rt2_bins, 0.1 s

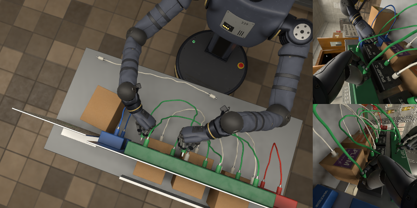R 705 -124 243, 69 12 -71, -17 99 0, 4, tips 16 34 124, 16 60 125, 7 45 63, -10 43 56, -22 42 51. L 676 51 363, 69 12 -71, -17 99 0, 4, tips 16 -34 124, 16 -61 125, 7 -45 62, -10 -44 55, -22 -42 51. Base. Camera 714 -31 1345, -13 -10 -99, -49 87 -2

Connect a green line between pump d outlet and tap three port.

0 128 128 128 128 128 128 255 128 128 128 128 128 128 128 128 128 128 128 128 128 128 128 128 128 128 128 128 128 254 128 128 128 128 128 128 128 128 128 128 128 128 128 128 128 128 128 128
